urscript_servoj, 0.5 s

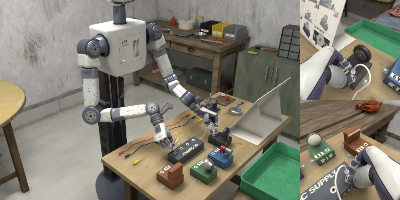R joints 9 13 -41 102 -29 -76 117, 542 -100 76, 53 32 -79, 51 -86 -1, 0, tips 14 36 124, 17 58 126, 6 45 63, -10 43 56, -22 41 51. L joints 11 15 -31 97 -23 -68 110, 591 169 76, 53 -30 -79, -50 -87 0, 1, tips 14 -36 125, 16 -58 126, 6 -45 62, -10 -43 56, -22 -42 51. Torso joints 833. Base. Camera 1298 -981 937, -64 62 -46, 70 72 -2
servoj([0.1612, 0.2285, -0.7084, 1.7735, -0.5014, -1.3257, 2.0454]) # right
rq_move(254) # right
set_thumb([0.014, 0.036, 0.124]) # right
set_index([0.017, 0.058, 0.126]) # right
set_middle([0.006, 0.045, 0.063]) # right
set_ring([-0.010, 0.043, 0.056]) # right
set_little([-0.022, 0.041, 0.051]) # right
servoj([0.1966, 0.2685, -0.5365, 1.6902, -0.3956, -1.1937, 1.9252]) # left
rq_move(253) # left
set_thumb([0.014, -0.036, 0.125]) # left
set_index([0.016, -0.058, 0.126]) # left
set_middle([0.006, -0.045, 0.062]) # left
set_ring([-0.010, -0.043, 0.056]) # left
set_little([-0.022, -0.042, 0.051]) # left
set_torso([0.833])
set_base([0.000, 0.000, 0.0000])

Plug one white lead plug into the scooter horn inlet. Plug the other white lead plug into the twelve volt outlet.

servoj([0.1619, 0.2248, -0.7170, 1.7535, -0.5247, -1.3164, 2.0542]) # right
rq_move(255) # right
set_thumb([0.017, 0.060, 0.116]) # right
set_index([0.020, 0.033, 0.116]) # right
set_ring([-0.010, 0.044, 0.055]) # right
set_little([-0.021, 0.041, 0.051]) # right
servoj([0.1957, 0.2675, -0.5391, 1.6772, -0.4050, -1.1859, 1.9287]) # left
rq_move(255) # left
set_thumb([0.017, -0.062, 0.113]) # left
set_index([0.021, -0.032, 0.114]) # left
set_middle([0.006, -0.045, 0.063]) # left
set_ring([-0.011, -0.043, 0.056]) # left
set_little([-0.021, -0.042, 0.051]) # left
set_base([0.000, 0.000, -0.0001])
